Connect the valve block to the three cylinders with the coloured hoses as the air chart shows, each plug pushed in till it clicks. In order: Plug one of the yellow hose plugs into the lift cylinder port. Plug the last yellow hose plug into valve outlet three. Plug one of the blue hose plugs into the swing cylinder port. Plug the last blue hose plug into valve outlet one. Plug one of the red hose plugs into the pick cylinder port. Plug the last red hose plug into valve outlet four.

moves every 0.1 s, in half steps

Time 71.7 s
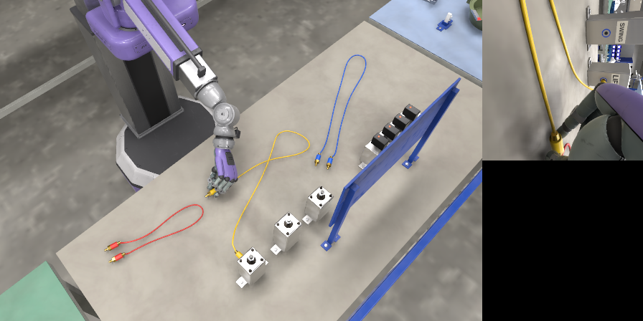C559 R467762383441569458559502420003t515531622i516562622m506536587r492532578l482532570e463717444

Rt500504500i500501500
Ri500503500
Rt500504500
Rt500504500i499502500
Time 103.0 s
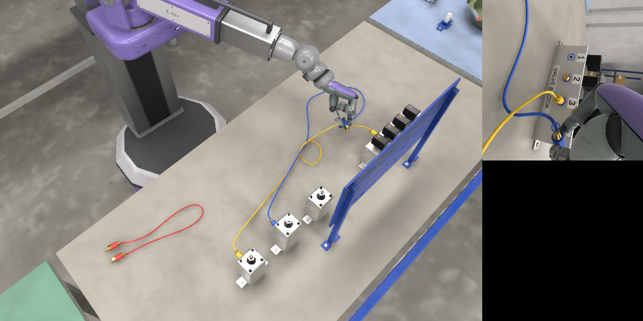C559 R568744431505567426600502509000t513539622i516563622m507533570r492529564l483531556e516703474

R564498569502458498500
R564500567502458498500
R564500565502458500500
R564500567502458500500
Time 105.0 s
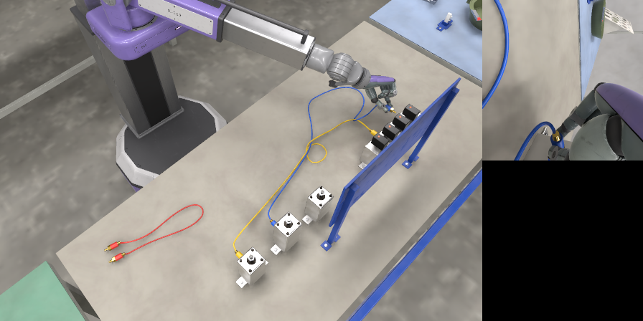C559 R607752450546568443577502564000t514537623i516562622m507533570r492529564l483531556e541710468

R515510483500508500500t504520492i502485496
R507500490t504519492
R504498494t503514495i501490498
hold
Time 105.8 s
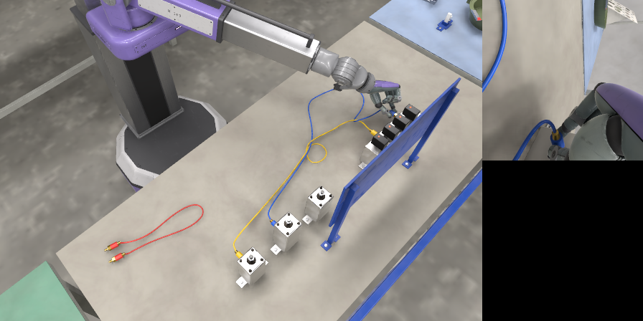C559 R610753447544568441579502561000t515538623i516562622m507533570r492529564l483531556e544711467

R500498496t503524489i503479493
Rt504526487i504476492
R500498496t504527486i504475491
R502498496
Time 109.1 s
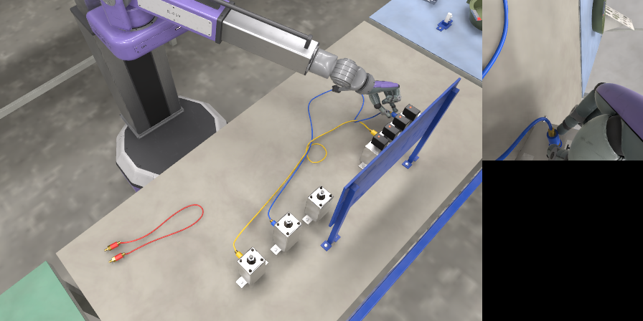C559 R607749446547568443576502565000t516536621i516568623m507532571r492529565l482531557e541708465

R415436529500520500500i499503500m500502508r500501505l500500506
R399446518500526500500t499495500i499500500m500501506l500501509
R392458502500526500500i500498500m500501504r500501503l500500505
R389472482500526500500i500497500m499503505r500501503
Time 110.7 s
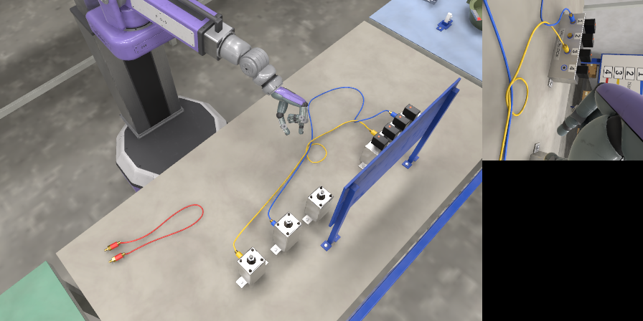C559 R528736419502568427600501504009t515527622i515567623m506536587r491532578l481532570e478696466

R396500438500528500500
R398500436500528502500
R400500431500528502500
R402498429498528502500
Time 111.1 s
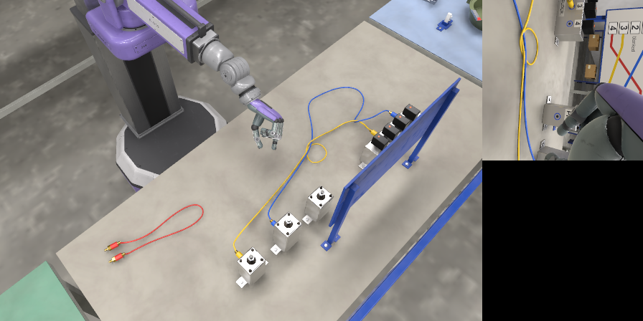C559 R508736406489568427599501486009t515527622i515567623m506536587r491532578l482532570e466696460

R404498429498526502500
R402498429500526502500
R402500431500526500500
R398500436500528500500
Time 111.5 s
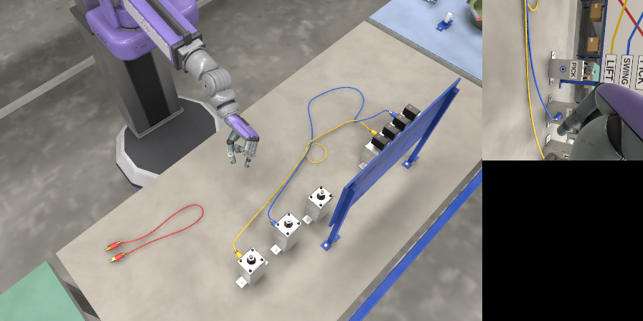C559 R486736391475568431594501467009t515527622i515567623m506536587r491532578l482532570e456695452

R394500440498528500500
R393498446498526502500
R391498450500526502500
R391498450500526502500
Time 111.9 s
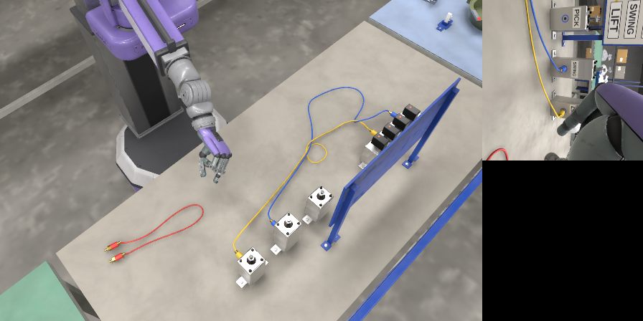C559 R467736381464568436588501452009t515527622i515567623m506536587r491532578l482532570e445696445

R393500446500526500500
R397500442498526502500
R396498440498528502500
R396498438500528502500
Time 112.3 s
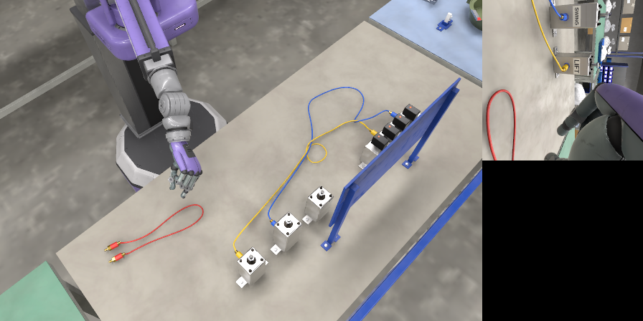C559 R443736369452568444577501436009t515527622i515567623m506536587r491532578l482532570e435696436

R398502438500526500500
R398510438500526500500
R398520440498526502500
R405538443500526502500
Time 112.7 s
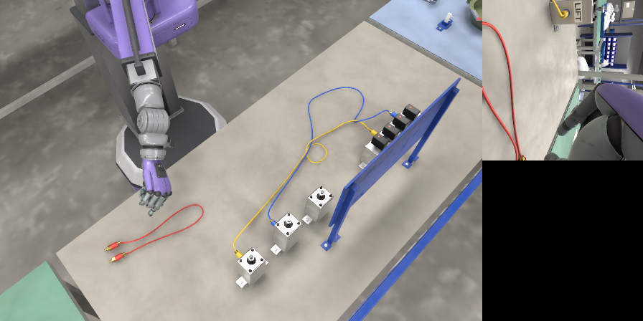C559 R423738357443568454564501423009t515527622i515567623m506536587r491532578l482532570e425697424

R417552449500526502500
R432556458500522502500
R444550467498518500500
R467532480498512500500
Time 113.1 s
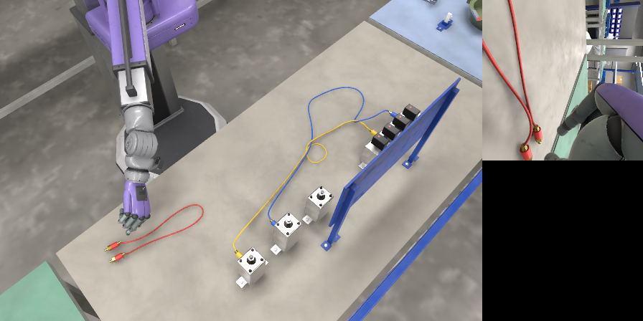C559 R409748349437568463552502414009t515527622i515567623m506536587r491532578l482532570e419706414

R486512493
R498500500
hold
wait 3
R502500502
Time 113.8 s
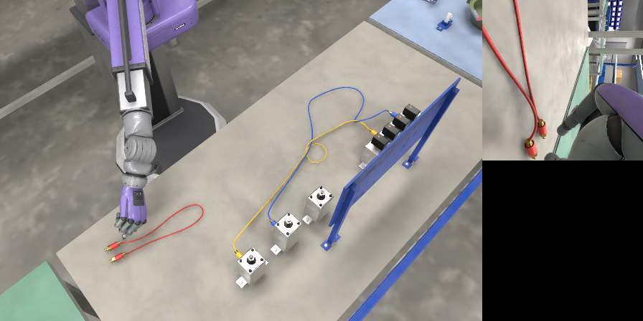C559 R407750348435567464550501413009t515527622i515567623m506536587r491532578l482532570e419708413

hold
hold
R498498500
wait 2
R483518487
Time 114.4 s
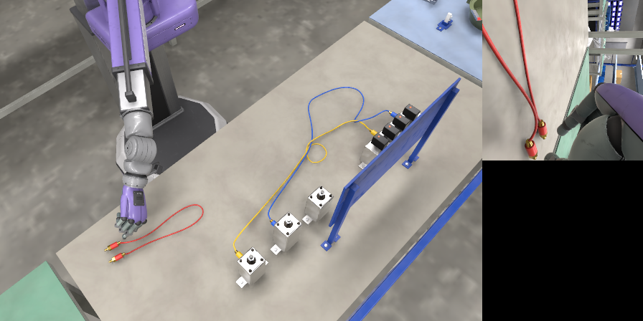C559 R407750348435567464550501413009t515527622i515567623m506536587r491532578l482532570e419708413

R469536476
R462546472
R467544476500498500500
R475538483
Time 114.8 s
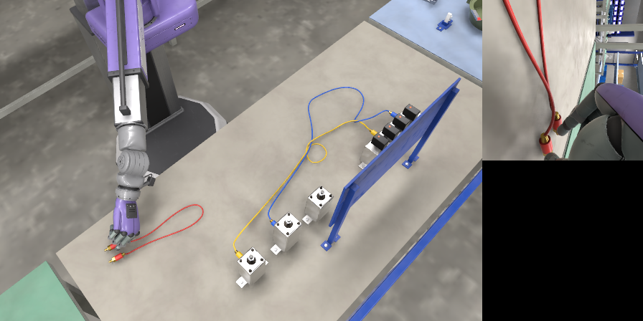C559 R400760342436567464550502414009t515527622i515567623m506536587r491532578l482532570e414715408

R483530491
R492516496
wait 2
R500500502t500501501i500497500
R500502502t501504500i501494499
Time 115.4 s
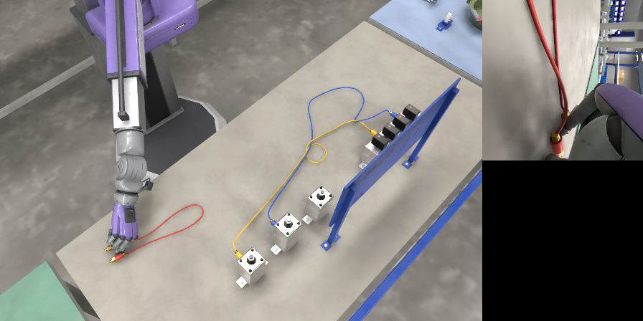C559 R399763341436567464550502414009t514528622i515567623m506536587r491532578l482532570e412718406

Rt501504500
Rt501505500
Rt501505500i500499500
Rt501505500i500501500
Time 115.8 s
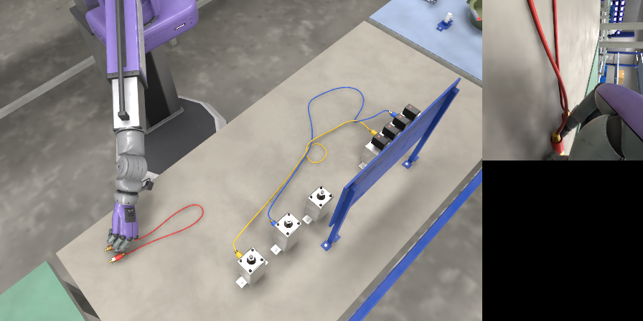C559 R399763341436567463550501414004t514531622i516564622m506536587r491532578l482532570e412719406

Rt501506500
Ri500498500
Rt502505499i501496499
Rt502506499i501495499
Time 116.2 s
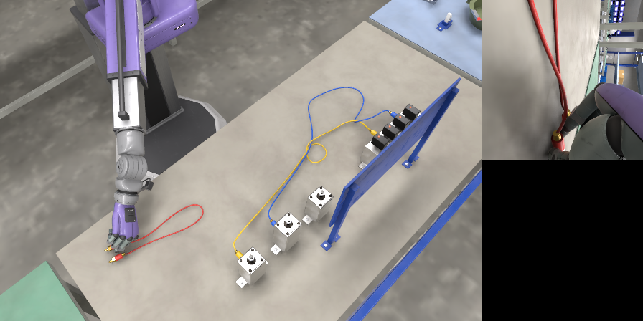C559 R399763341436567463550501414000t513535622i516564622m506536587r491532578l482532570e412719406

Rt502501500i500499500
Rt502509496i501492498m500500499r500499498l501500499
Rt504518492i503481495m500498496r500499496l501499496
Rt505526487i505473491
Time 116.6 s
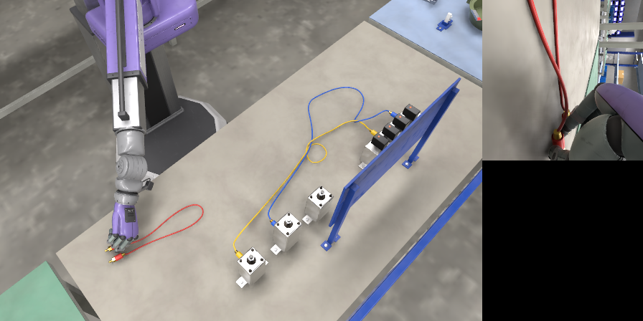C559 R399763341436567463550501414000t514537622i516563622m506536586r491531578l482532570e412719406

Rt504523489m500498496r500499496l502499496
Rt504525489i505472490m501498496r500499496l502500496
Rt504525488i505473490m501498496r500499496l502500496
Rm500499496r500499496l501499496
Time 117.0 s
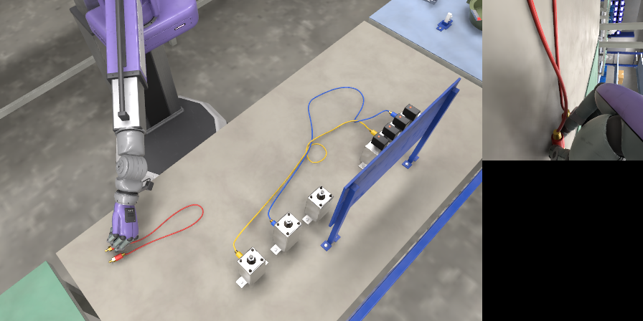C559 R399763341436567463551501414000t514538621i516562622m506534582r491530573l483531564e412719406

Rm500499496r500499496l500499496
hold
Rm500499496r500499496l500500497
Rm500499496r500499496
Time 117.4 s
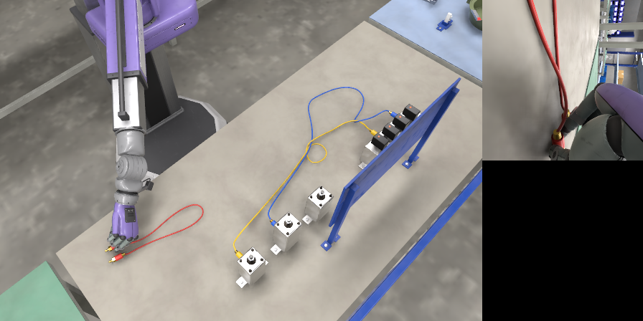C559 R399763341436567463551501414000t514538621i516562622m507533577r492529568l483530559e412719406

R502488502502498500500
R506466504502494500500m500499496r500500496l500501499
R519440511500486500500t503522490i504477492m500499496
R535422518500474500500t502514495i502485496m500499496r500500497
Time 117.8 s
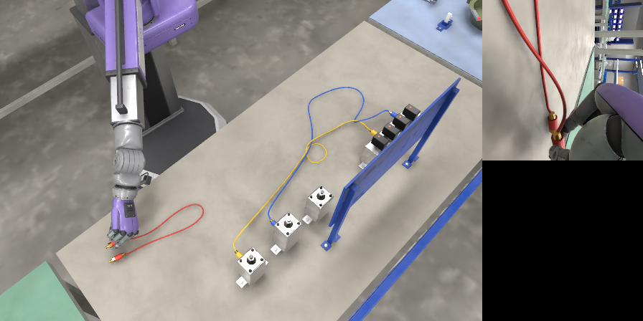C559 R401757342437568461554502416000t514538622i516562622m507532573r492528565l483531557e412713408

R554418527500464500500t502511496i502488497m500500497r500500497l501500500
R566424532500460500500t502514495i502485496m500501497
R576442536498460500500t503518493i503483495r500501498
R584466539500460500500t503521491i503480494
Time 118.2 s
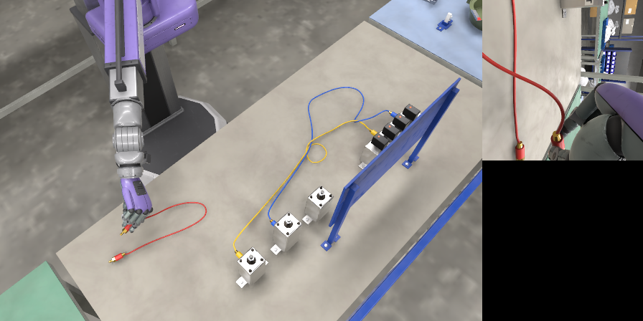C559 R414742348449567446574502432000t513537622i516561622m507533570r492528564l483531556e413701416

R592484541500460500500t504523489i504478492
R595496543500460498500t504525488i504476491
R595502543500460498500t505527487i504475491
R595504543500460498500t506526487i502475490
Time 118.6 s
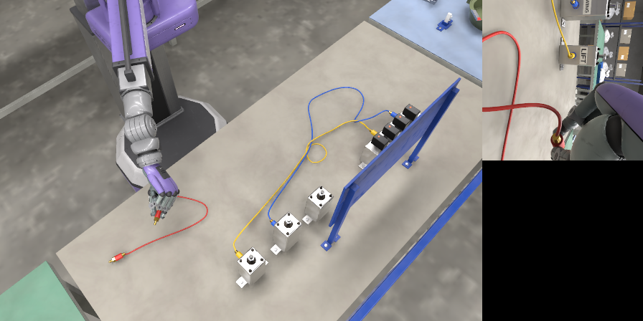C559 R435741356467567433591502458000t511538621i519561622m507533570r492529564l483531556e419700423

R597504543500460500500
R596502541500460500500
R596502541502458498500t509526487
R596504541502458498500
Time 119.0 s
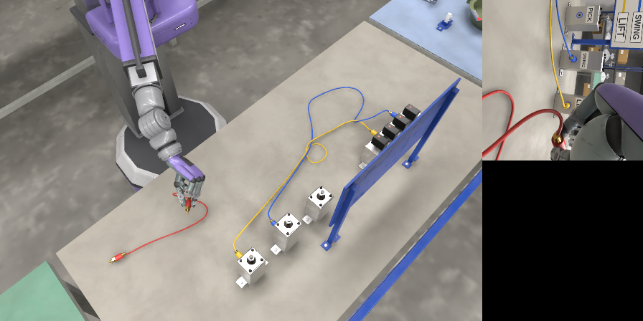C559 R455741365487567427599502484000t512538622i516561622m507533570r492529564l483531556e426700427

R599504543502458498500
R594502541500460498500
R594502541500460498500
R594504539500460500500
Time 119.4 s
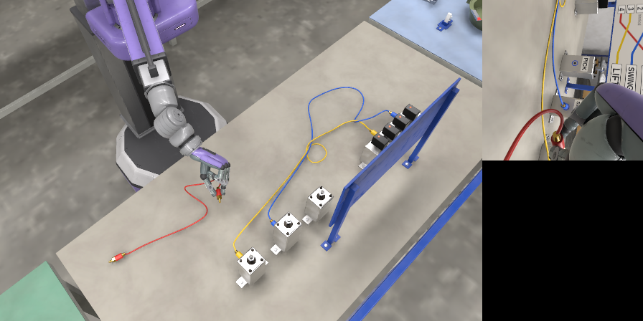C559 R475742373507566426599502511000t513537622i516561622m507533570r492529564l483531556e434701428

R596504539502458500500
R596502539502458498500
R594502539502458498500
R596502541500460498500
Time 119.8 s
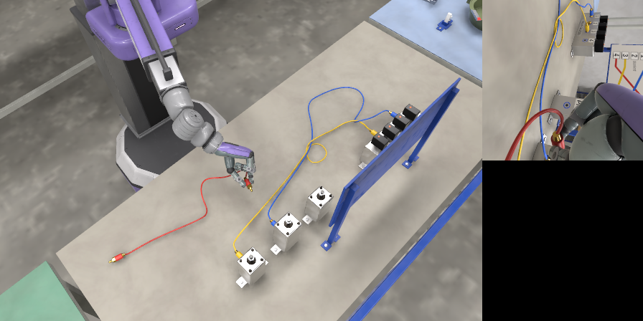C559 R495742380527567431593502538000t513537622i516561622m507533570r492529564l483531556e445701425

R596504539500460500500
R596504537500460500500
R594504527502460500500
R595506511502460498500
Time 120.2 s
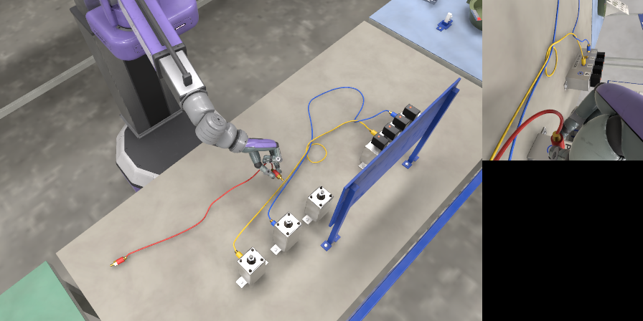C559 R515743387544567440579502561000t514537622i516561622m507533570r492529564l483531556e458702421

R582510489502466498500
R565510472502474498500
R538508472500484500500
R517504483
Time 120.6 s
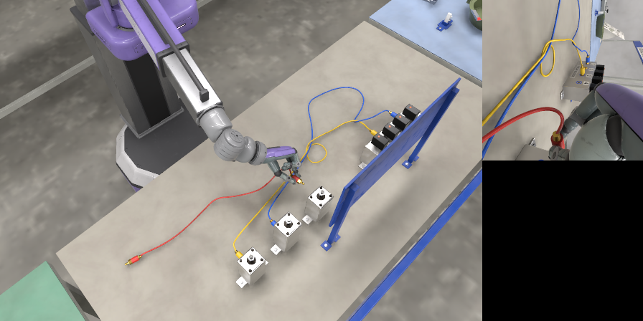C559 R527745383553567448569502573000t514537622i516561622m507533570r492529564l483531556e470704409

Rt506523489i504479493
Rt505516494i502487497
Rt504513495i501490497
Rt503512496i499488497
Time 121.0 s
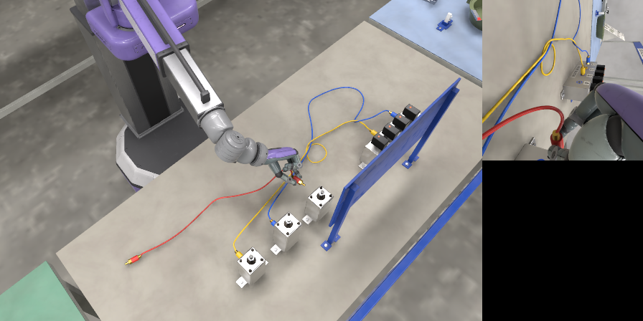C559 R527745383554567448568502573000t515537622i517561622m507533570r492529564l483531556e470704408

Ri501489497
Rt503513495
R496496502
hold
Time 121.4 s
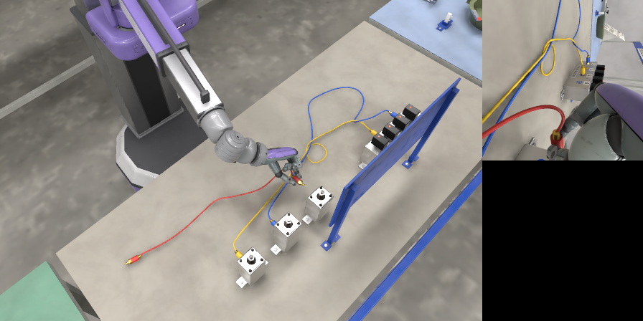C559 R527745383554567448568502573000t516537622i516562622m507533570r492529564l483531556e470704408

hold
hold
R511522485500504500500t501513495
R523544473500508500500
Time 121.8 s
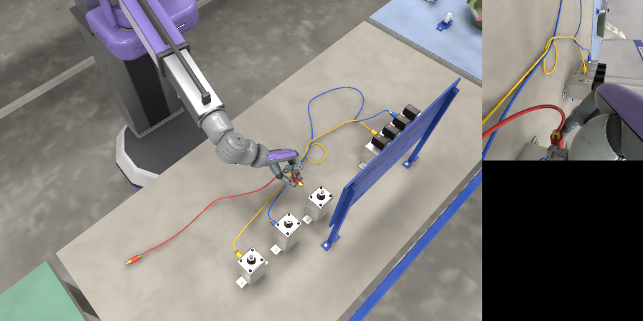C559 R528748381553567447570502572000t516537622i516562622m507533570r492529564l483531556e471705408

R528544468500508500500
R525524475500506498500t501515494i502485496
R517510481t502518492i503483495
R507502490t501512495i501488497
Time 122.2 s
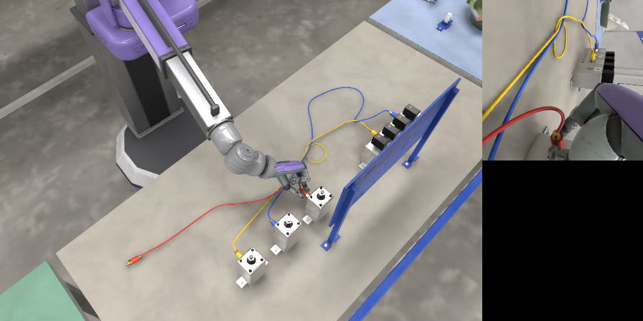C559 R533753376551566446572501569000t515537622i516562622m507533570r492529564l483531556e476712403

R502496494
R502496498t501513495i501487497
Rt501516494i503483496
Rt501518492i503481494
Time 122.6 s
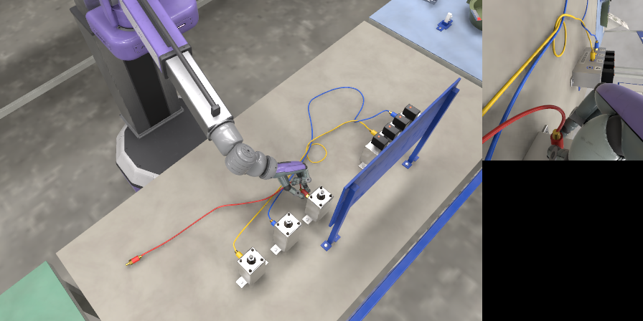C559 R533753376551566445572501569000t515537622i516561622m507533570r492529564l483531556e476712403

R500498498t501522490i503479493
R500498496t502524489i504477492
R502498496t503526487i505474490
Rt502526487
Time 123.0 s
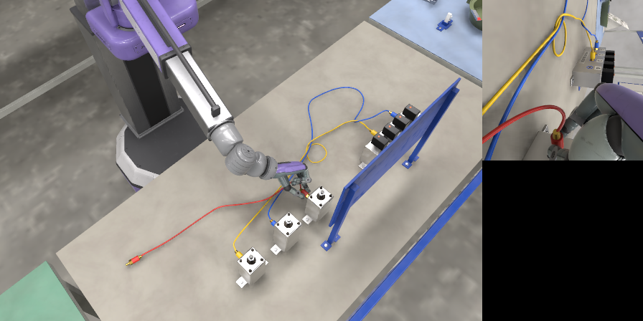C559 R534753376551566446572501569000t516538622i516561622m507533570r492529564l483531556e476712403

hold
R502498496
R504498494
R504498494
R506498492
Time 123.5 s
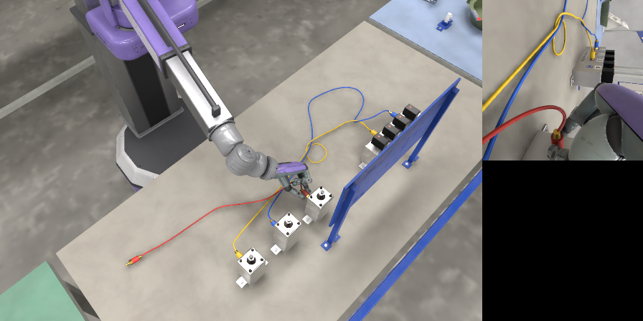C559 R534753375551566445572501569000t515538622i516561622m507533570r492529564l483531556e477712402

R506498492
hold
hold
Rt501525488
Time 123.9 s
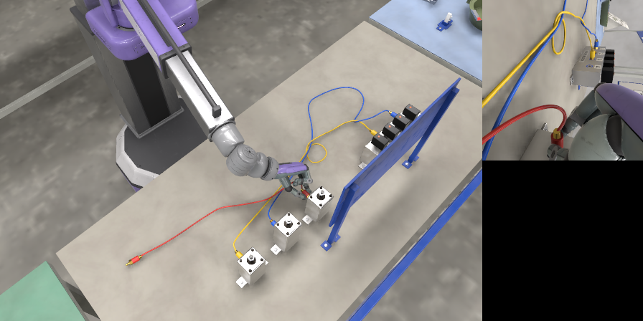C559 R534753375551566446572501569000t516538622i516561622m507533570r492529564l483531556e477711402

R504500494t501529485i506469487
R503502490t502533482i507465484
R505502486500498500500t502533481i507465483
R507502484498496500500i507464483
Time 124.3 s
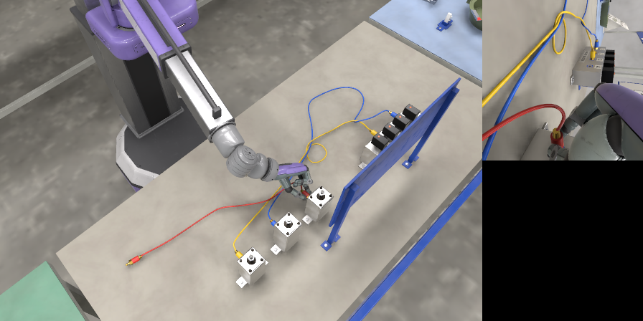C559 R534753374551567446572501570000t516538622i516561622m507533570r492529564l483531556e477712401

R509502481498496500500t502533481
R509502481t504534480i506465484
R509502481500498500500
hold
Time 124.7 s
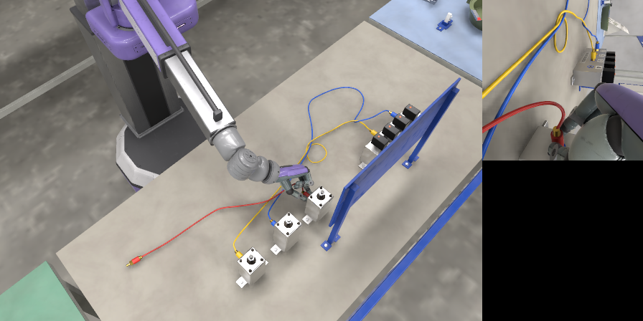C559 R535753373553567447569502572000t517540621i517563622m507533570r492529564l483531556e478712399

hold
hold
R502502492t501517492i502480494r500500499
R500502496t500499500i500501500r500500499l499500500
